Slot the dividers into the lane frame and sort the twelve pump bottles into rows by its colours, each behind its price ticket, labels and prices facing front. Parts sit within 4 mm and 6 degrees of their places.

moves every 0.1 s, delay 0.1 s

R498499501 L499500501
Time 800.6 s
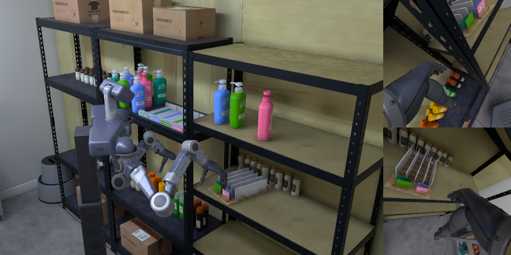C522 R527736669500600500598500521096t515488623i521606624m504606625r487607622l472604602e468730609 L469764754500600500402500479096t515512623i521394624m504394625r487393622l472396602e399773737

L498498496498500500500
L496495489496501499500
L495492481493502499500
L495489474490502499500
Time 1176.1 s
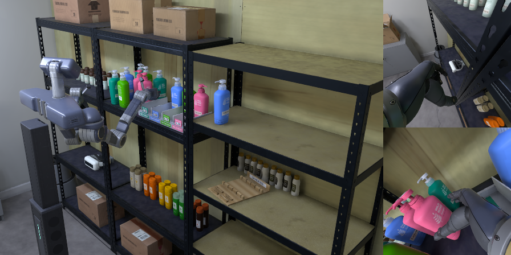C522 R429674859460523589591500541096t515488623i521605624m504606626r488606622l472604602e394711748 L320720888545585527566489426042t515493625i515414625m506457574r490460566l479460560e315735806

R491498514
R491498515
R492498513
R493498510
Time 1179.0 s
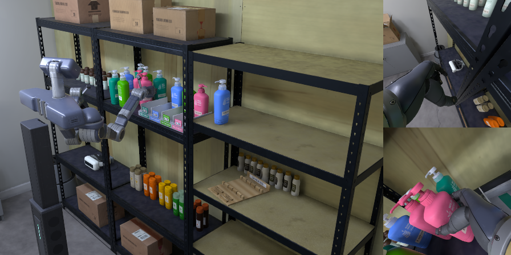C522 R424673870460522589591500541083t515499625i521597626m504596626r488596622l473595607e392703752 L320720888545585527566489426042t515493625i515414625m506457574r490460566l479460560e315735806

R500488497
R501482494500502500500
R502478488500504500500t506544496
R503475481501506499500
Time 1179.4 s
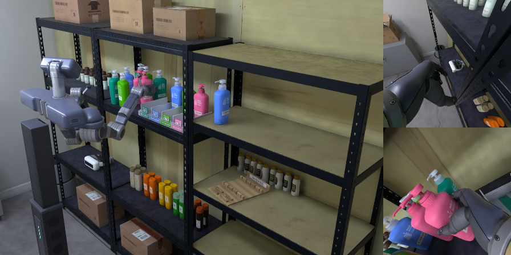C522 R425668869462523590592501538083t512499625i520597626m504597626r487596622l473595607e392702752 L321720889545585527566489426042t515493625i515414625m506457574r490460566l479460560e315735806

R504475477501508499500
R506476475501509500500
R508475473500511500500
R509473470500512500500
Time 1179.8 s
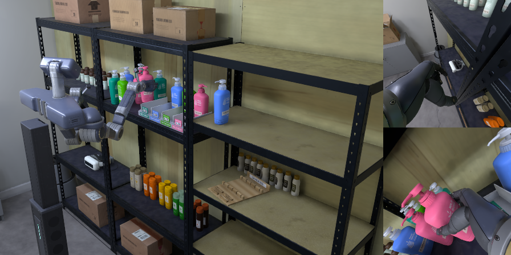C522 R428658859476523594597500524083t513499625i520597626m504597626r487596622l473595607e389702753 L320720888545585527566489426042t515493625i515414625m506457574r490460566l479460560e315735806

R510471467501513500500t507544496r500493501
R512470464500515499500
R515470461500515499500
R519473458500515500500
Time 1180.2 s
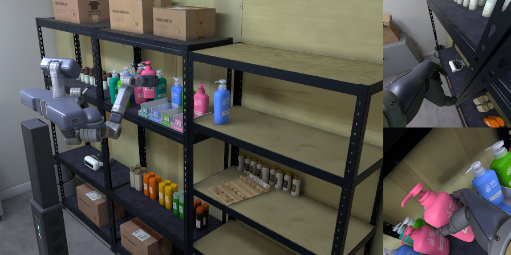C522 R435646844497523597600500503083t514499625i520597626m503596626r487596622l473595607e388700754 L320720889545585527566489426042t515493625i515414625m506457574r490460566l479460560e315735806

R524479457500514500500
R528484457501513499500
R531490458500512499500
R533496459500511500500
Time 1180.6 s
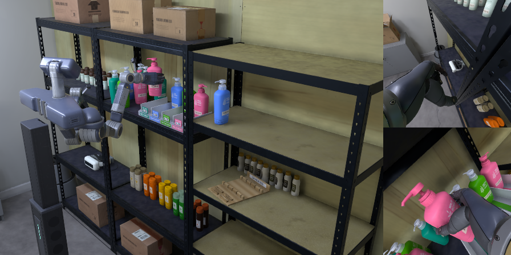C522 R447640826517522596598500482083t515499625i520597626m503596626r487596622l473595607e391700753 L320720889545585527566489426042t515493625i515414625m506457574r490460566l479460560e315735806

R534499460500510500500
R534500460500509500500
R534500460500509500500
R534501460500509499500
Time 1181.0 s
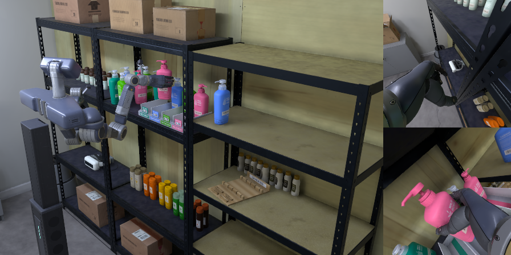C522 R464641809531522592595500468083t515499625i520597626m503596626r487596622l473595607e397702751 L320720889545585527566489426042t515493625i515414625m506457574r490460566l479460560e315735806

R534502459500509499500
R533502459500509500500
R533503460501509500500
R533505461501509500500
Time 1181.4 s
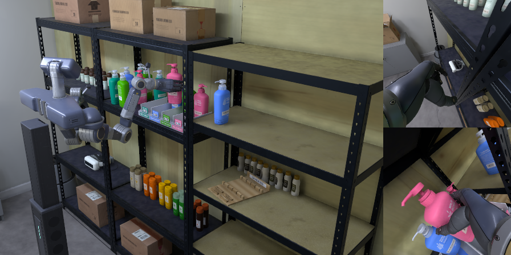C522 R479643791544522587589499455083t515499625i520597626m503596626r487596622l473595607e403705748 L320720889545585527566489426042t515493625i515414625m506457574r490460566l479460560e315735806

R531507462500509500500
R528511465500510500500
R521515472501511499500
R513520481500510499500
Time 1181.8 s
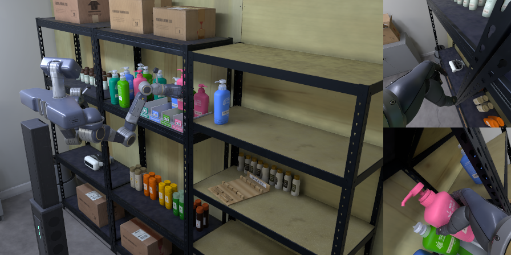C522 R493649777556521580582499442083t515499625i520597626m503596626r487596622l473595607e408709744 L321720888545585527566489426042t515493625i515414625m506457574r490460566l479460560e315735806

R505524489500510500500
R499528496501510500500
R498527502500509500500
R502521505500506500500
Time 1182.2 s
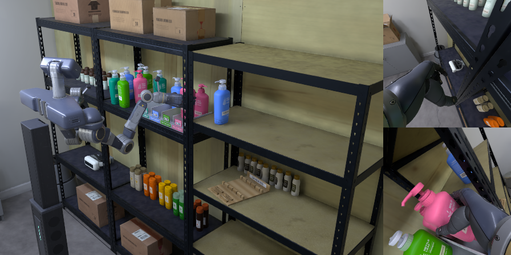C522 R495661774568521571572499431083t514499625i520597626m503596626r487596622l473595607e403718739 L320720888545585527566489426042t515493625i515414625m506457574r490460566l479460560e315735806

R507514507500503500500
R510509507
R508505505
hold
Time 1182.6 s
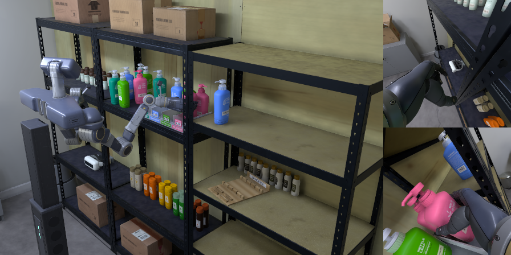C522 R499667779569521569570499429083t515499625i520597626m503596626r487596622l473595607e403720738 L321720889545585527566489426042t515493625i515414625m506457574r490460566l479460560e315735806

hold
hold
hold
hold
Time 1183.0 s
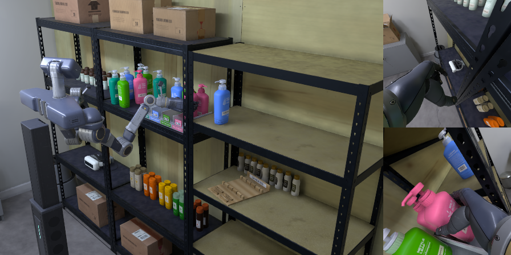C522 R498667778569521569570499429083t515499625i520597626m503596626r487596622l473595607e403720738 L320720888545585527566489426042t515493625i515414625m506457574r490460566l479460560e315735806

R502500501501501500500
R505503504
R505504504
R504504503501500500500
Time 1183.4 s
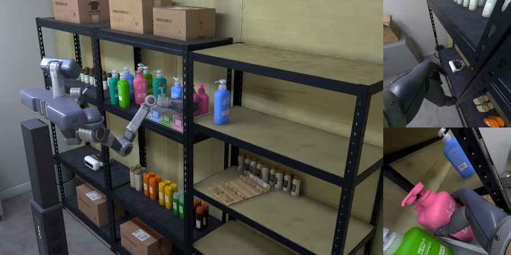C522 R501668781570521568570500428083t515499625i520597626m503596626r487596622l473595607e404720738 L321720889545585527566489426042t515493625i515414625m506457574r490460566l479460560e315735806

R503504501
R501504500501501500500
R500503499
R499502499
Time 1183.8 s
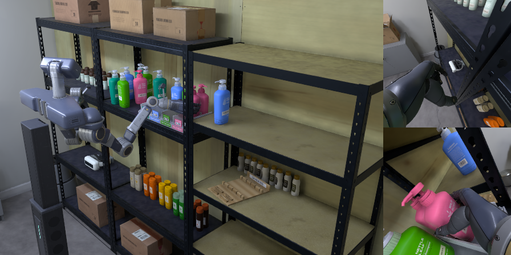C522 R502671782571520568569501428083t514499625i520597626m503596626r487596622l473595607e403720738 L320720889545585527566489426042t515493625i515414625m506457574r490460566l479460560e315735806

hold
hold
hold
hold
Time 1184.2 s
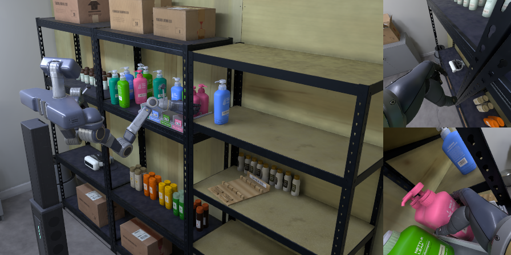C522 R502672782571520568569501428083t515499625i520597626m504596626r487596622l473595607e403721738 L320720889545585527566489426042t515493625i515414625m506457574r490460566l479460560e315735806

Rt497492499i500508498m500514499r500511499l499509496
Ri500510497m500518497r499515497l499508496
Rt496495499i501512496m500518497r499517495l499508496
R500500497t498494497i501508497m500512498r499511497l498508495
R501502498t499497499i501502500m500503501r500504500
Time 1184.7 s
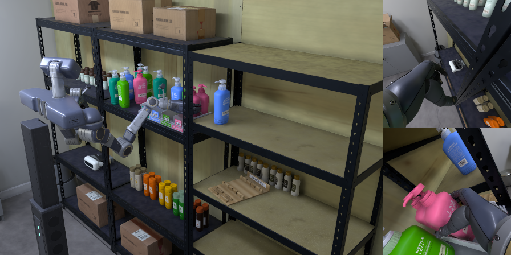C522 R501671782571520568569501428096t511492624i521608623m503614623r486611619l472602604e403720738 L320720888545585527566489426042t515493625i515414625m506457574r490460566l479460560e315735806

R501502498t500498500i500501500m500499501
Ri500501500m500496501r501498501l499503498
hold
hold
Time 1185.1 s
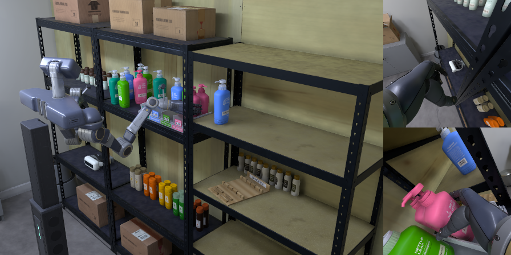C522 R502672782571520568569501428096t511490623i521610623m503614624r487613620l471605602e403721738 L320720889545585527566489426042t515493625i515414625m506457574r490460566l479460560e315735806

Ri501502499
Rt500499500
R500500498
hold
hold
R500500498
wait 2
R496499494
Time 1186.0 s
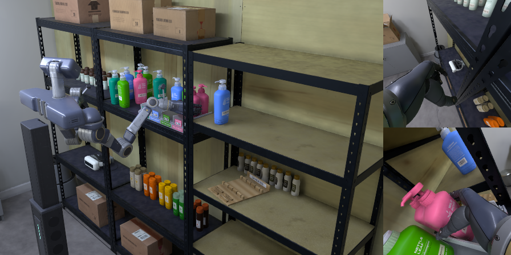C522 R502672782571520568569501428096t511489623i522609623m503613624r487612620l471605602e403721738 L320720889545585527566489426042t515493625i515414625m506457574r490460566l479460560e315735806

R491499489
R486499484
R483498482500499499500
R481498485
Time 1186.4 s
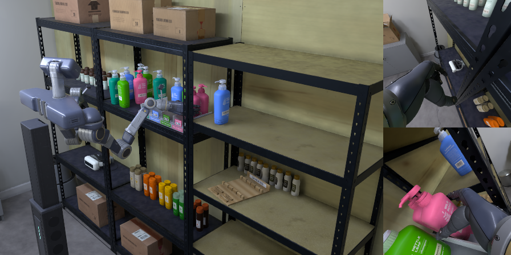C522 R497672778571520568569501428096t511489623i522609623m503613624r487612620l471605602e400724736 L320720889545585527566489426042t515493625i515414625m506457574r490460566l479460560e315735806

R480496489500498499500
R475493497499495499500
R471490505498492498500
R467488514498489498500
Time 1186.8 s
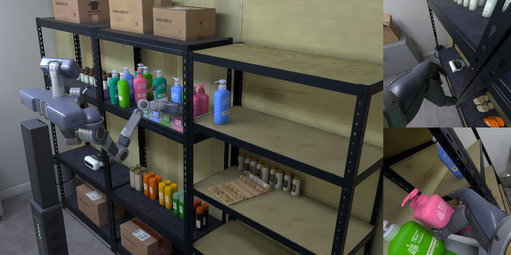C522 R487669775567520572573499432096t511489623i522609623m503613624r487612620l471606602e396727734 L320720888545585527566489426042t515493625i515414625m506457574r490460566l479460560e315735806

R466487522499486499500
R469488530500484501500
R474489536500484502500
R478491537500484502500
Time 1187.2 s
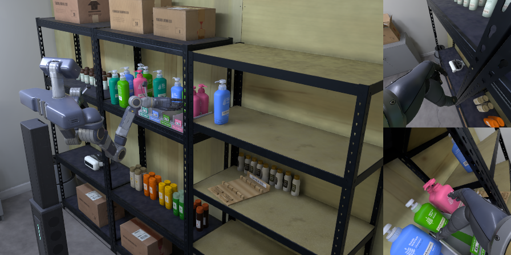C522 R472664788550520584586497450096t511490623i522609623m503613624r487612620l471606601e394724738 L320720888545585527566489426042t515493625i515414625m506457574r490460566l479460560e315735806

R481492535501485501500
R484493529501487500500i500502499
R487495523500489500500
R490495518500492501500
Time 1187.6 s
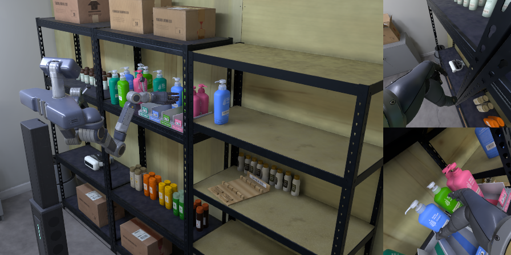C522 R463661804530521593595499469096t511490623i522609623m503613624r487612620l471606601e394721741 L320720889545585527566489426042t515493625i515414625m506457574r490460566l479460560e315735806

R492496513500494501500
R496497506
R499499500
hold
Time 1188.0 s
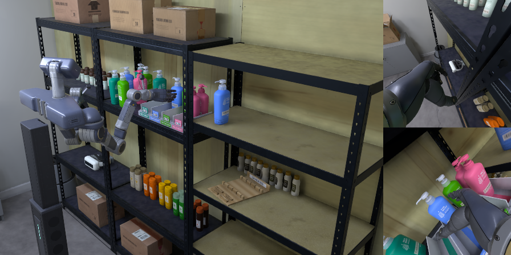C522 R460660810523521595597499476096t511490623i522609623m503613624r487612620l471606601e394719742 L320720889545585527566489426042t515493625i515414625m506457574r490460566l479460560e315735806

hold
hold
hold
B500504500
B500513500
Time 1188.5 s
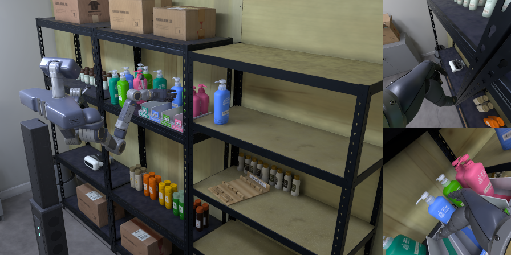C522 R460660810523521595597500476096t511489623i522609623m503613624r487612620l471606601e393719743 L320719889545585527566489426042t515493625i515414625m506457574r490460566l479460560e314735806

B500525500
B499536500
B499544500
B499548500
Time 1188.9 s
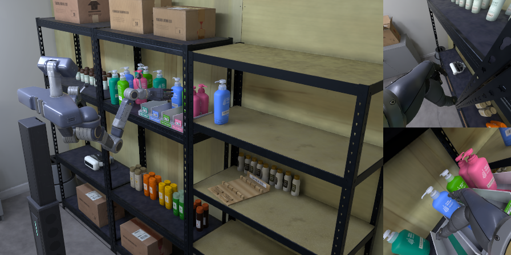C522 R451660820523521595597500476096t511490623i522609623m503613624r487612620l471606601e383719753 L311719899545585527566489426042t515493625i515414625m506457574r490460566l479460560e304735817

B500547500
B500541500
B500532500
B499520499
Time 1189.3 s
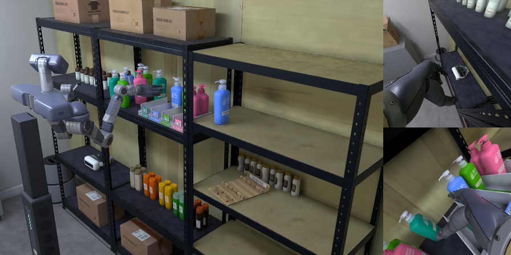C522 R436660836524521595597499476096t511490623i522609623m503613624r487612620l471606601e371719767 L296720914545585527566488426042t515493625i515414625m506457574r490460566l479460560e292735830

B500507499
hold
hold
hold
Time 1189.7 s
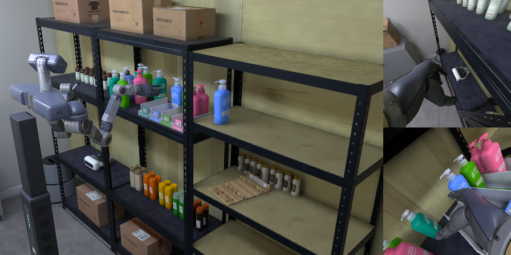C522 R437660834524521595597500476096t511490623i522609623m503613624r487612620l471606601e370719768 L297719914545585527566489425042t515493625i515414625m506457574r490460566l479460560e291735832

hold
hold
hold
hold
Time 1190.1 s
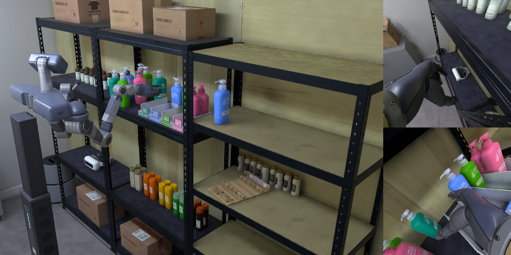C522 R436660836524521595597499476096t511490623i522609623m503613624r487612620l471606601e369719768 L296720915545585527566489426042t515493625i515414625m506457574r490460566l479460560e291735832

hold
hold
R497502504500497500500t504498500i499496502m501493501r501494502l501498501 L500499498
R492505512500494501500
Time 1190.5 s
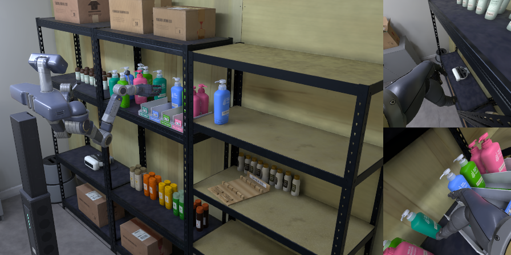C522 R436661836522521595597500478096t512489623i522609623m504612625r487612620l471605602e369719768 L296719914545585527566489425042t515493625i515414625m506457574r490460566l479460560e291735832

R489508519499491501500
R488510523499488500500
R487512527500486499500
R486514530500484499500
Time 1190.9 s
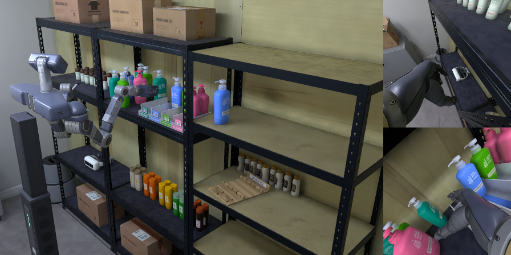C522 R430665848505522597600500495096t515488623i521606624m504606625r488607621l472602604e370720767 L296720915545585527566489426042t515493625i515414625m506457574r490460566l479460560e290735832

R486514532501483499500
R486513533501483499500
R487511532500484500500
R488507530500486501500
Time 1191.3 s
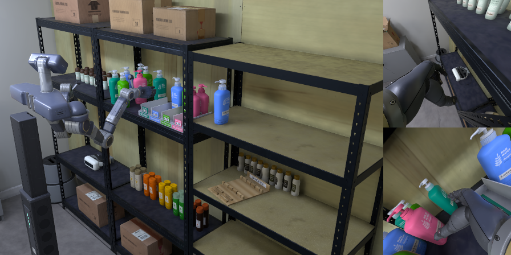C522 R423672863480522595598499521096t515488623i521606624m504606625r488607621l472602604e372719767 L296720915545585527566489425042t515493625i515414625m506457574r490460566l479460560e291735832

R489505528500489501500
R491503524500493500500
R493501519500497500500
R494499513
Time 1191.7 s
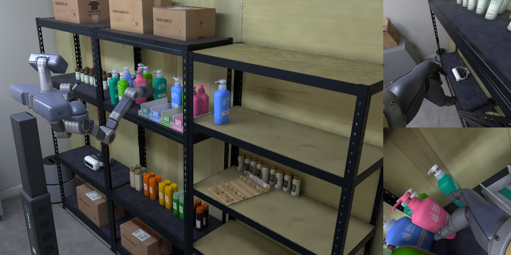C522 R419674875469522592595500532096t515488623i521606624m504606625r488607621l472602604e374714770 L296720915545585527566489425042t515493625i515414625m506457574r490460566l479460560e290735832

R496499506
R498498500500500500500
R500499498
hold
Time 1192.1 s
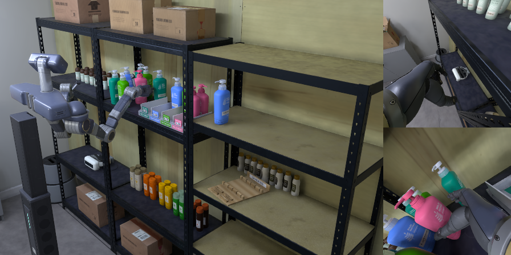C522 R418673877469522592595500532096t515488623i521606624m504606625r488607621l472602604e374713771 L296720915545585527566489425042t515493625i515414625m506457574r490460566l479460560e290735832

hold
hold
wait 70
R497499504
R495499511
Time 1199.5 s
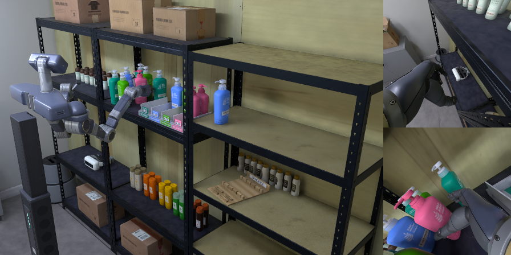C522 R418673878469522592595500532096t515488623i521606624m504606625r488607621l472602604e374713771 L296720915545585527566489425042t515493625i515414625m506457574r490460566l479460560e290735832

R493499516
R493499517
R494499514
R495498511
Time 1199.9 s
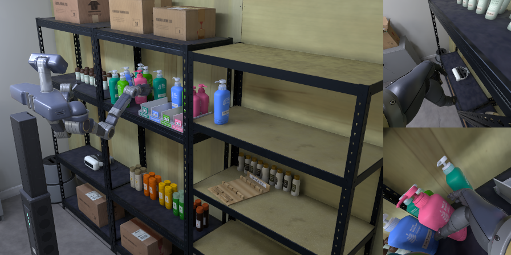C522 R415674886469523592595500532096t515488623i521606624m504606625r488607621l472602604e373708774 L296720915545585527566489425042t515493625i515414625m506457574r490460566l479460560e290735832

R496499508
R497499505
R498499502
hold
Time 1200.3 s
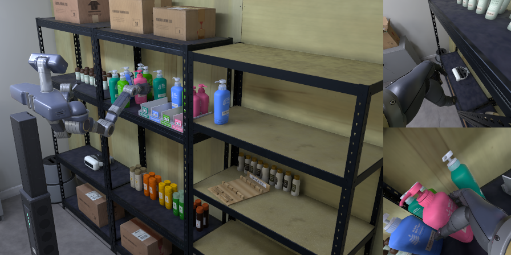C522 R413674890469523592595500532096t515488623i521606624m504606625r488607621l472602604e372706776 L296720915545585527566489425042t515493625i515414625m506457574r490460566l479460560e291735832

hold
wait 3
R501499497
hold
hold
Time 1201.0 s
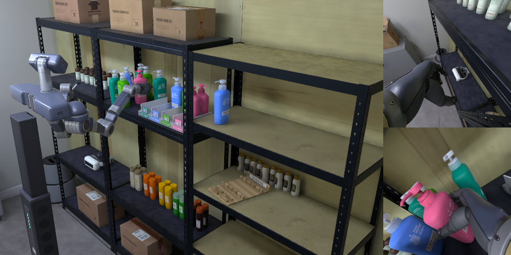C522 R414673890469522592595500532096t515487623i521606624m504606625r488607621l472602604e372706775 L296720915545585527566489425042t515493625i515414625m506457574r490460566l479460560e291735832

hold
Rt500505502i500490501m500494500r500494500l500494503
Ri500485501m500488500r500488500l500491504
Rt500501501m500488500r500488500l500495502
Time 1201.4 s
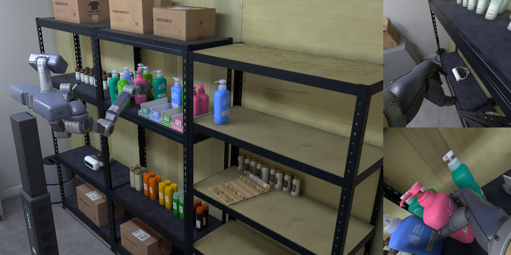C522 R414673890469522592595500532096t515488623i521597625m504601625r488601622l472596607e372706775 L296720915545585527566489425042t515493625i515414625m506457574r490460566l479460560e291735832

R500499498t500503501i500499500m500495500l500499500
Rt501522504i500493501m499500500
Rt502542505i499485502m500497500r499500500
Rt502550502i499477501m500492500r500494501
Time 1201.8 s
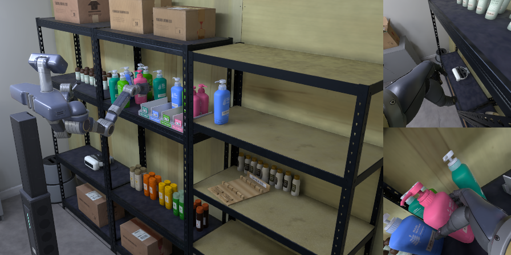C522 R413673890469522592595500532087t516495625i521596625m504597625r487596621l473591608e372706775 L296720915545585527566489425042t515493625i515414625m506457574r490460566l479460560e291735832

Rt501542500i499474501m500489500r500491501
Rt500541498i500469499m500485499r501490501l499501500
Rr501491501
Rt499541498
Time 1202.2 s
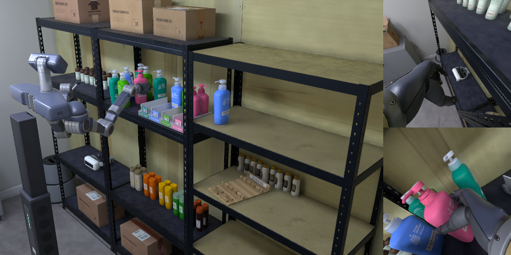C522 R413673890469523592595500532083t516497625i521595625m504596625r487595622l473592608e372706775 L296720915545585527566489425042t515493625i515414625m506457574r490460566l479460560e291735832

R500498498i500472500r501492500
R500494498
R501490496
R503487491
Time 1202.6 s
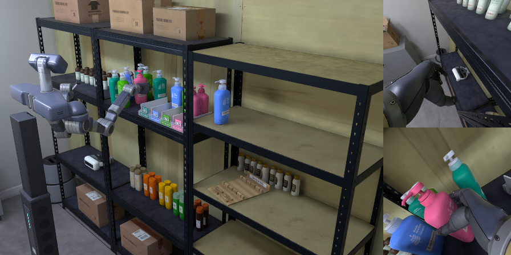C522 R414673890469523592595500532083t512497625i521594625m504596625r487595622l472592608e373705776 L296720915545585527566489425042t515493625i515414625m506457574r490460566l479460560e291735832

R504486484
R504489476t505542499i499473499m501488500
R506493472
R507492469501501500500
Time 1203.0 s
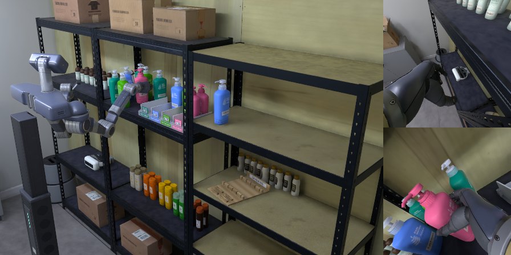C522 R416669882469523592595500532083t512497625i520594625m504596625r487595622l472592608e373708774 L296720915545585527566489425042t515493625i515414625m506457574r490460566l479460560e291735832

R507490467500503500500
R507485464500505500500
R505481461501506500500t506542499r501491501
R504476458501507500500
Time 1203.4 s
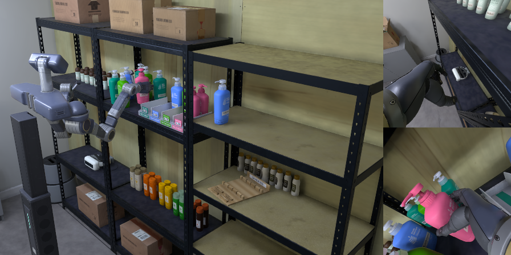C522 R420664867476522594597500525083t512497625i520594625m504596625r487595622l472592608e373713771 L296720915545585527566489425042t515493625i515414625m506457574r490460566l479460560e290735832

R503474455500508500500
R504472453500509499500
R505472453500509499500
R507472452500509500500
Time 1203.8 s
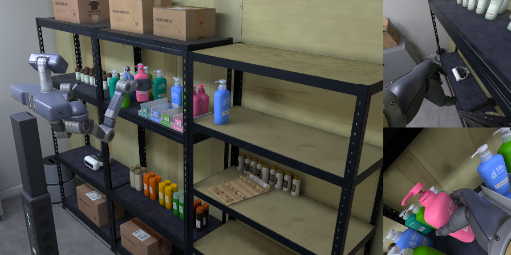C522 R422654848488522597599500512083t514497625i520594625m504595625r487594622l472592608e373713771 L296720915545585527566489425042t515493625i515414625m506457574r490460566l479460560e290735832

R511475452500509500500
R517479454500508499500
R521484455500507499500
R524486454500509500500
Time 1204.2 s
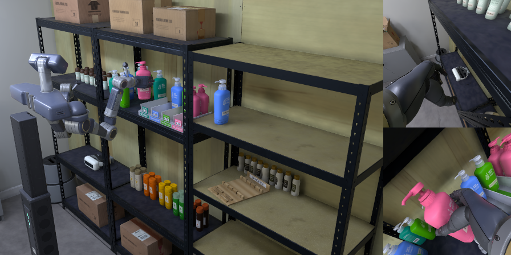C522 R429645828501523597600499499083t514497625i520594625m504595625r487594622l472592608e378709772 L296720915545585527566489425042t515493625i515414625m506457574r490460566l479460560e290735832

R526487454500512500500
R525488455500514499500
R524489455500515499500
R525490456500516500500
